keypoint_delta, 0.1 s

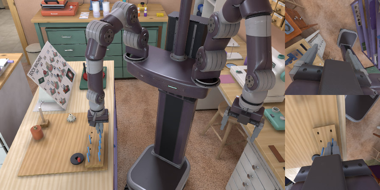R -192 835 768, -1 100 0, 99 1 11, 7. L 359 584 544, 0 100 0, -85 0 53, 94. Base. Camera 1738, 2 62 79, 100 -3 0

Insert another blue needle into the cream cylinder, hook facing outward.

R500500500506500501493500499 L500500500 B500500500
